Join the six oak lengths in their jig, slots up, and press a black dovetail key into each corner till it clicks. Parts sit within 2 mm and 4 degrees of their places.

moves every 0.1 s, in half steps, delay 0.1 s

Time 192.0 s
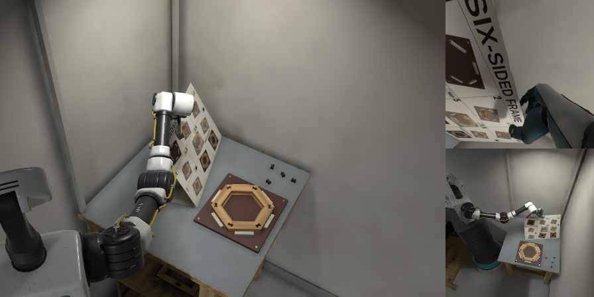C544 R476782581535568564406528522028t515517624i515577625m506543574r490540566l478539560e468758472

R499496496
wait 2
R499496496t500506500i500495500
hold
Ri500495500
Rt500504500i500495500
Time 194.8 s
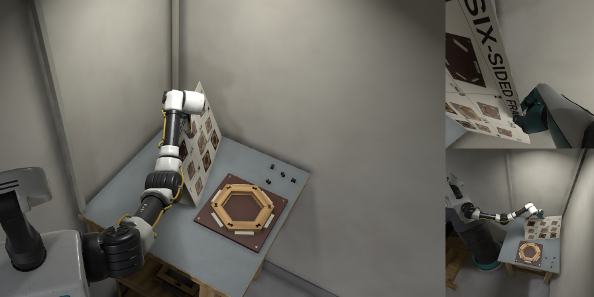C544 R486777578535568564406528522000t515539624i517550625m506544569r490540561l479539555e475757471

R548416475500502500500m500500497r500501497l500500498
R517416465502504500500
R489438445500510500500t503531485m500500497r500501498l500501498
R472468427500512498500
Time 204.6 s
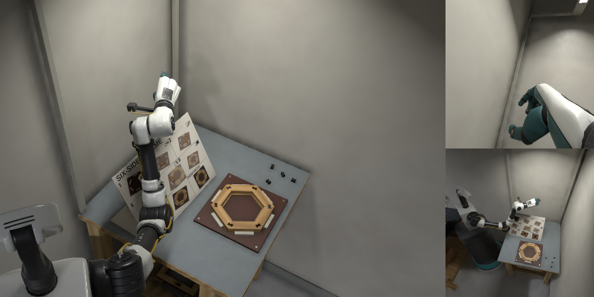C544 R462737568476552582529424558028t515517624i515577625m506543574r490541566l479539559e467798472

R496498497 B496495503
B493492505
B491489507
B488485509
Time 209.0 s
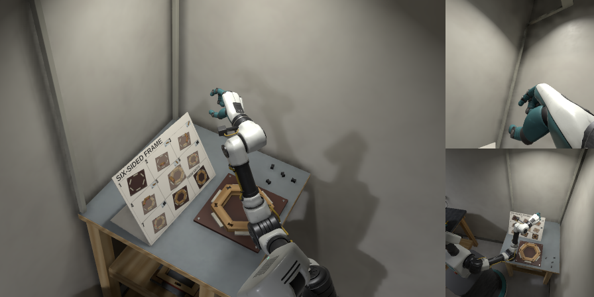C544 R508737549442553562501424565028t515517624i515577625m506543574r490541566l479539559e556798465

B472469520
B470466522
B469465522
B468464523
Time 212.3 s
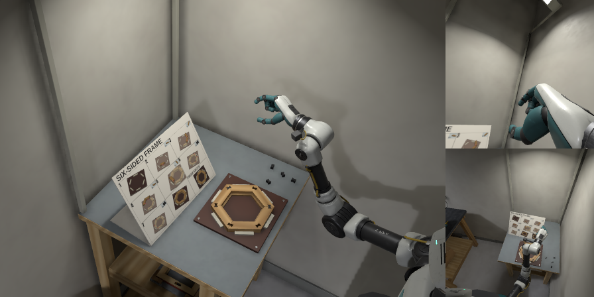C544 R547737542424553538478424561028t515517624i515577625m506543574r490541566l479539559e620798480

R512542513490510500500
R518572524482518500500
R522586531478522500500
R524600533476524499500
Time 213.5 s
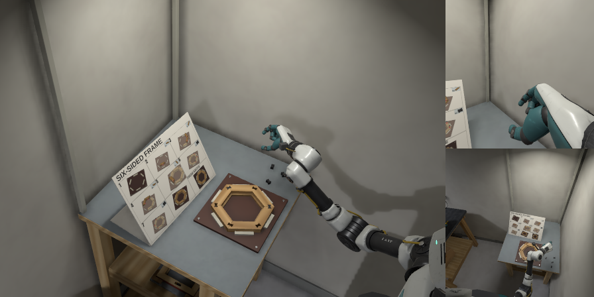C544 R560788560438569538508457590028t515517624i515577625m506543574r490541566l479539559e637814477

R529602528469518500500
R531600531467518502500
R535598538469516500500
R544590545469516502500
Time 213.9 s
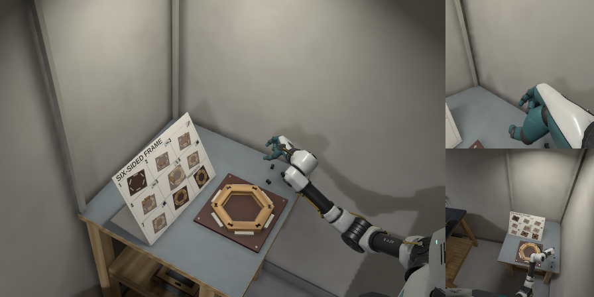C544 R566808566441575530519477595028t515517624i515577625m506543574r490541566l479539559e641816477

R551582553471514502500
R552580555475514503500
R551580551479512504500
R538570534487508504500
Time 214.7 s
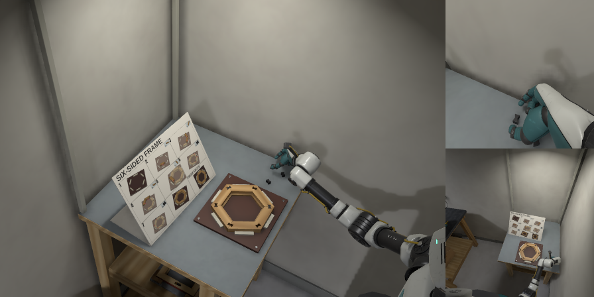C544 R579836579442579519531500595028t515517624i515577625m506543574r490541566l479539559e647814482

hold
R498506500502498500500t500504500i500496500
R495518503502496500500
R496522501t500504500i500496500
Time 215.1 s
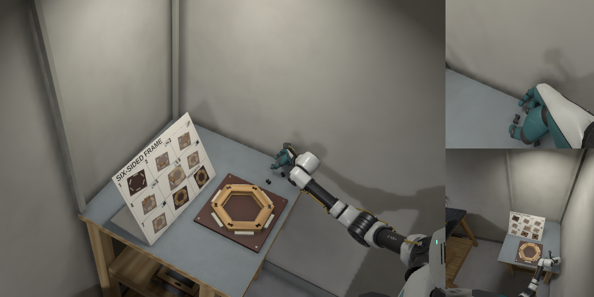C544 R579837580442579519531500595025t515519624i515575625m506543574r490541566l479539559e647814482

R498516500t500503500i500496500
R503512496t500499500i500499500
R503510496t501507499i501492499m500500499r500500499l500500499
Rt500502500i500498500m500501500r500499500l500501500
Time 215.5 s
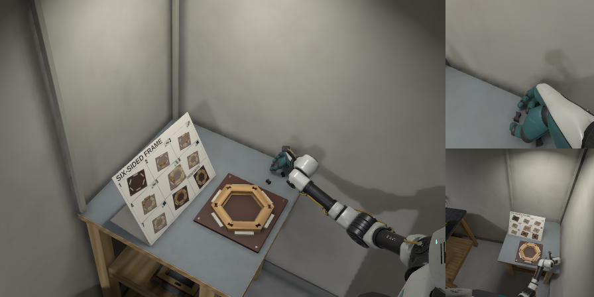C544 R578841580441579519530500595021t515521624i515571625m506543574r490541566l479539559e646814481

Rt501509499i501491499m500500499r500500499l500500499
Rt499498501i499502501m500500501r500500501l500500501
Rt500507499i500493499m500500499r500500499l500500499
Rt499497501i499504501m500500501r500500501l500500501
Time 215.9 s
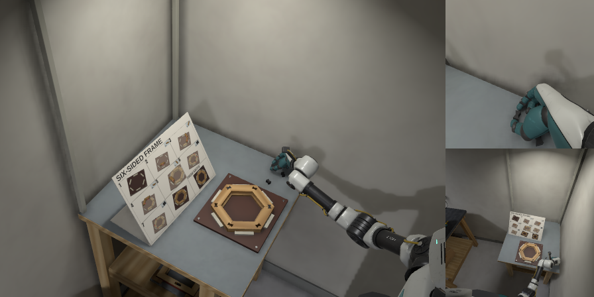C544 R578841580441579519530500595013t515526624i516567625m506543574r490540566l478539559e646814481

Rt500503500i500496500
Rt500502501
Rt500504500i500495500
Rt500504500i500496500
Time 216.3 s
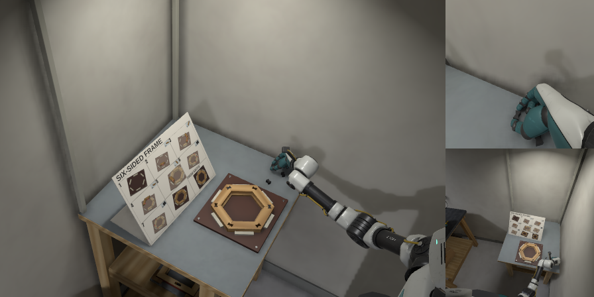C544 R578841580441579519530500595009t515529624i515563625m506543574r490540566l478539560e646814481

Rt499505500i500496500
Rt499500500i500498500
Rt501504499i501495499m500500499r500500499l501500499
Rt501508497i501491497m500500497r500500497l501500497
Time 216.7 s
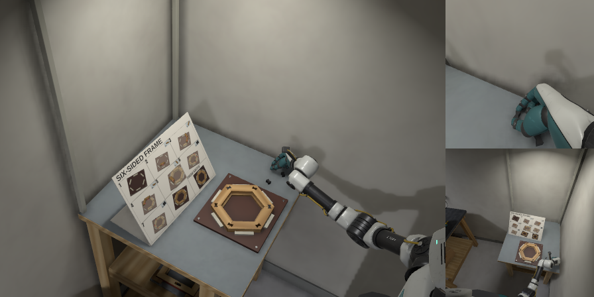C544 R578841580441579519530500595007t515531625i515562626m506543575r490540566l478539560e646814481

Rt502512496i502489496
Rm500500497r500500497l501500497
R499484496t501512497i502489497m500500497r500500497l501501497
R495462493m500500497
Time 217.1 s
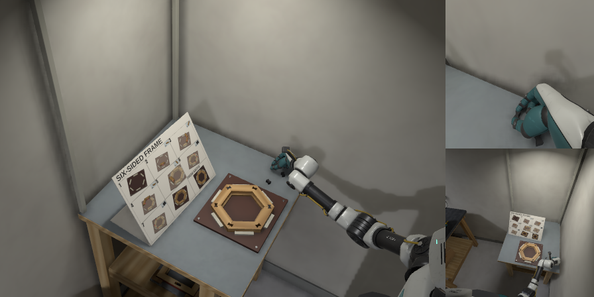C544 R578841580441579519530500595005t515532624i516560625m506543572r490540563l479539557e646814481

R482440478502498500500m500500497r500500497l500500498
R462428456504498499500m500500497r500500497l500500498
R442434433506498499500
R430446421506498499500m500500497r500501497l500501498
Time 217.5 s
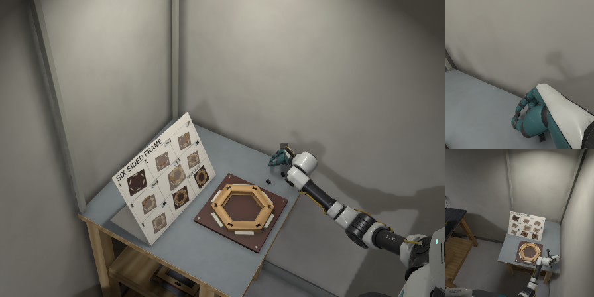C544 R573831575442579520529498596005t515532624i516560626m507544567r490540559l479540553e645814481

R425456418508496502500
R422458419508494502500m500500497
R424462422507492504500
R422466419505490503500m500501498r500501499l500501499
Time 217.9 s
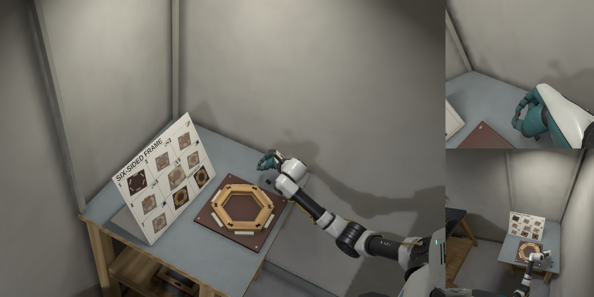C544 R559823560441577522526493596005t515532624i516560626m507544564r490541557l478541552e635818473

R423472417505490503500
R421476415504488503500
R421482415500486500500r500501499
R419484417496484499500
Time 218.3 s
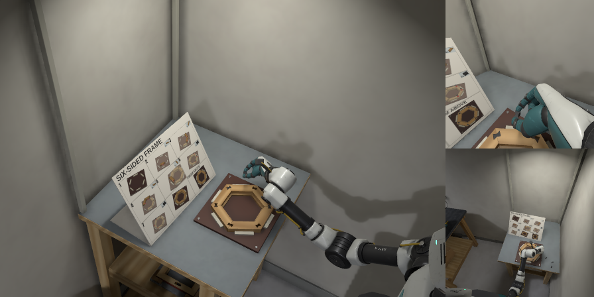C544 R543818545438576520520491598005t515532624i516560626m507545563r490542556l478542551e625819463

R418492418494482499500
R420502419492478498500
R426518422491478496500
R432540429491478496500
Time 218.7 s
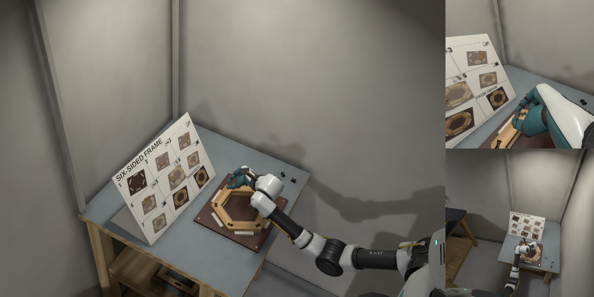C544 R529818531437577511509494599005t515532624i516560626m507545563r490543556l478542551e614817454

R452554446493484496500
R476556469494490499500
R493540486498496500500
R501520496
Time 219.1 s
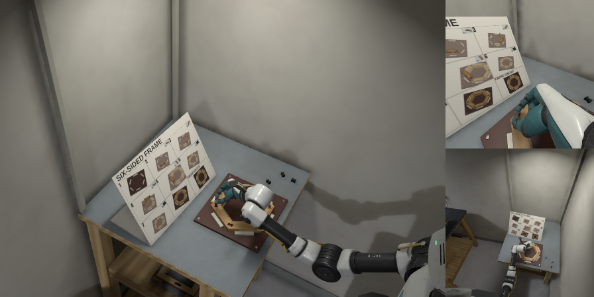C544 R519828520438579499498500600005t515532624i516560626m507545563r490543556l478542551e610816449

hold
hold
hold
R500502498500504498500
R498506498502508498500
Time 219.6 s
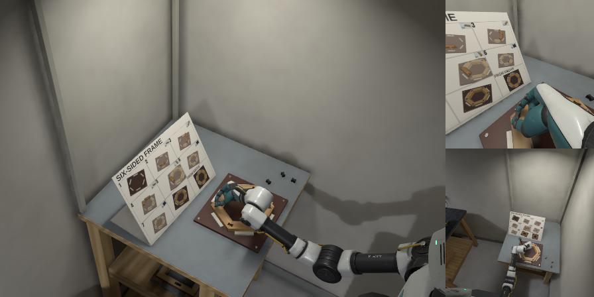C544 R519830520438579499497499600005t515532624i516560626m507545563r490543556l478542551e611817448

R498508498
R498506498
R502506498t502511497i501488496
R502504498
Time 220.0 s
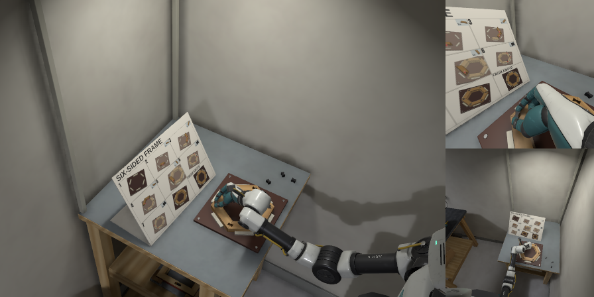C544 R519832520439579502501499600005t515532624i516560626m507545563r490543556l478542551e610817448

R502502498
R500500498
hold
hold
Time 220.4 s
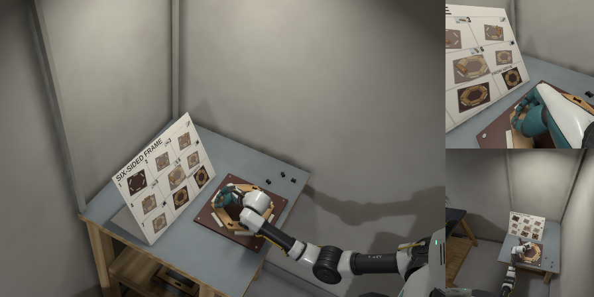C544 R519833520439579502501498600005t516532624i515560626m507545563r490543556l478542551e610817448

R501496496
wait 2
Rt501506498i501494498
Rt499500500i500499500
Rt500498500i500502500
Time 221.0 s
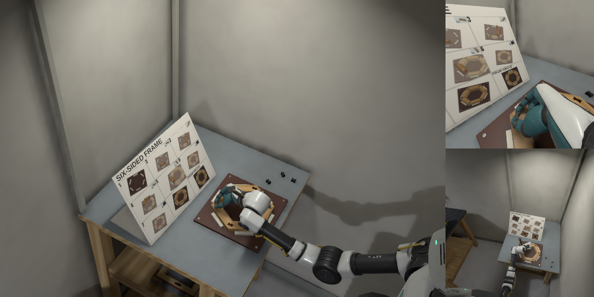C544 R519834520439579502501498600006t516532624i515560626m507545563r490543556l478542551e610817447

Rt500496500i499504500
Rt500492500i499510500m500500502r500499502l500499501
Rm500497504r500497503l501497503
Rt500496500i500505500m500499507r500498506l501498505
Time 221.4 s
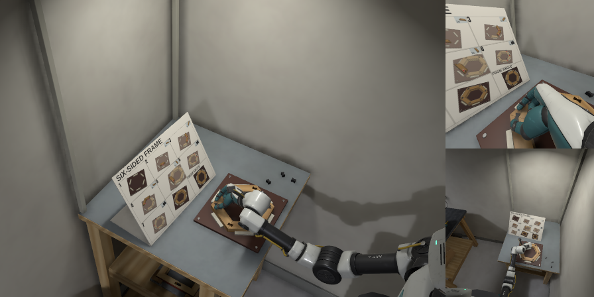C544 R519834520439579502501498600012t516527624i515565626m507545563r490542556l478541551e610817447

Rm500500504r500499504
Rm500500503r500500503
Rm500500502r500500502l500501503
R501490496r500500502l500500504
R504480491m500500502r500500502l500500502
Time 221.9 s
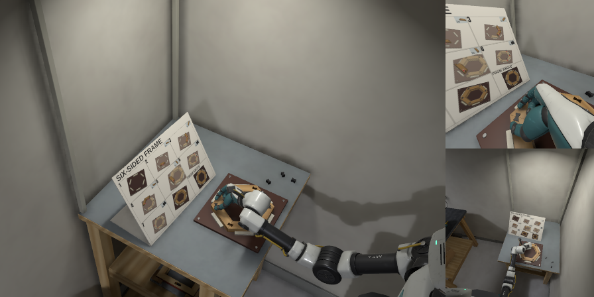C544 R519833520439579502501498600018t515523624i515570626m507543570r490540562l479539556e610817447

R504472482m500500502r500500502l500500501
R503474474m500500502r500500502l500500501
R500480469m499500502
R500490471
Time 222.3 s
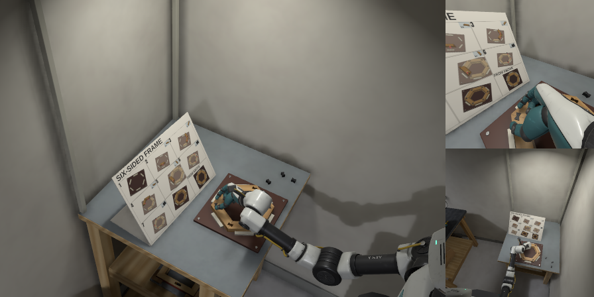C544 R519830518439579502501498600018t515523624i515570626m507543572r490540565l478539559e610817446

R500500478m500501502
R502510488
R503514495m500501501
R500516498
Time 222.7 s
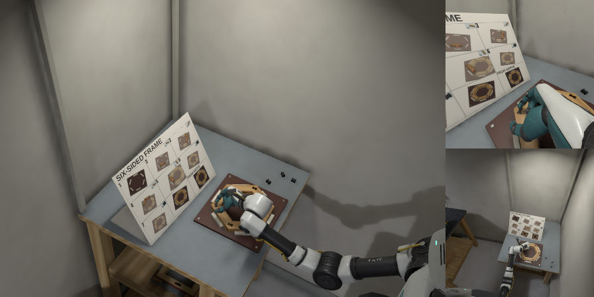C544 R519830514439579502501498600018t515523624i515570626m506543574r490540566l478539560e610819443

R500516498
R500514498
R502510498
hold
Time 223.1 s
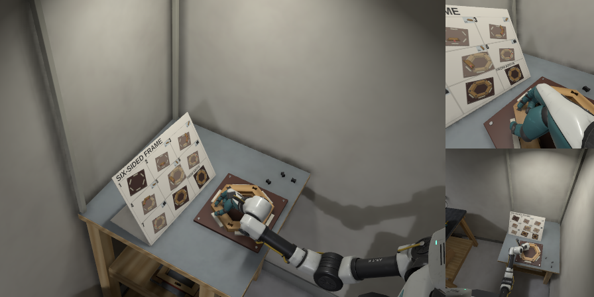C544 R519834514439579502501498600019t515523624i515570626m506544574r490540566l478539560e611820443

hold
hold
hold
R502476498i499500499
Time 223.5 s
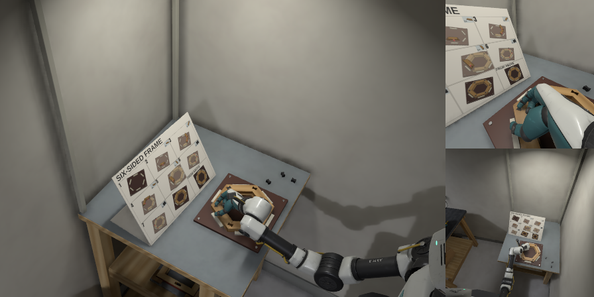C544 R519834514439579502501498600018t515523624i515570626m506544574r490540566l478539560e611820443

R507448504501500496500
R522420521505500493500
R543414539511500488500
R566428558513500484500i500500501
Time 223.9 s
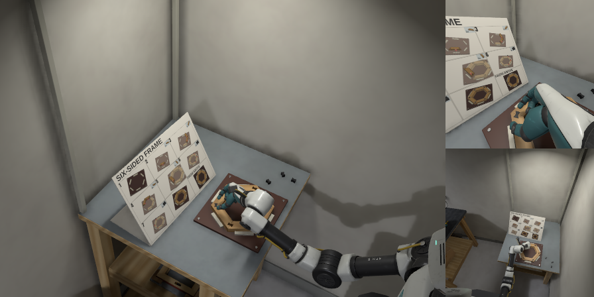C544 R522825517441581504501496600018t515523624i515570625m506544574r490540566l478539560e610818444

R580448569514500482500
R589470575512500480500
R589484575512500480500
R591492577511500478500
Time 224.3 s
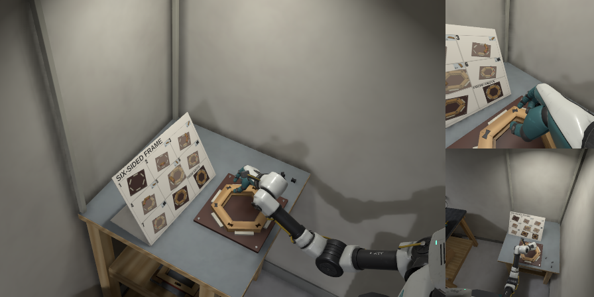C544 R537816531451587511500488599018t515523624i515570626m506544574r490540566l478539560e614817454

R589496575507498477500
R591502575501496474500
R593504576500496471500
R591510573496496469500
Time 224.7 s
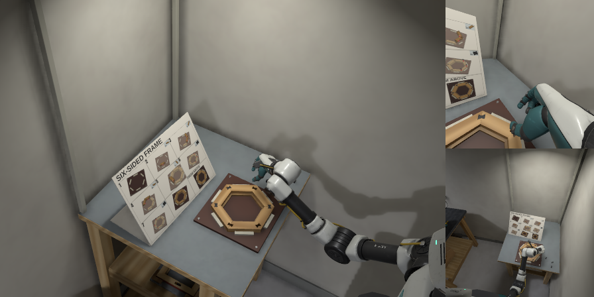C544 R555817546466593513496485599018t515523624i515570626m506544574r490540566l478539560e624816466

R592516571494494468500
R592522569490492467500
R593530565488492469500
R590540561489494471500
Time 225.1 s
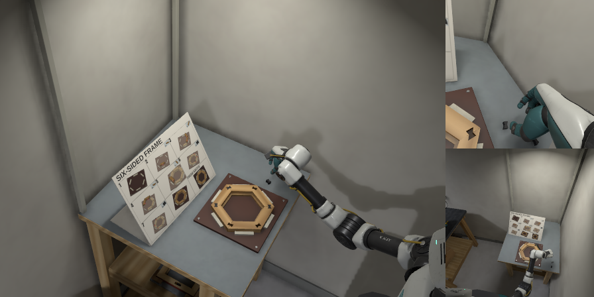C544 R571821558483598508490490599018t515523624i515570626m506544574r490540566l478539560e633812478

R579552552491494476500
R554556535493496484500
R529550516
R510532502
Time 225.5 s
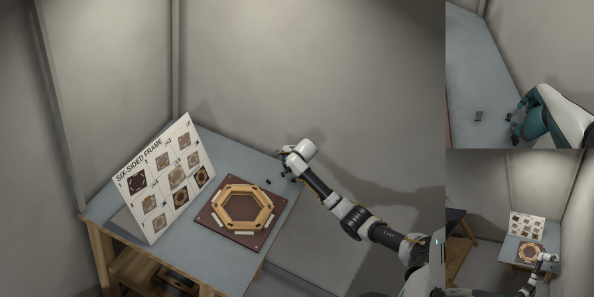C544 R587831569499600500485500599018t515523624i515570626m506544574r490540566l478539560e639808484

R503510496
hold
hold
hold
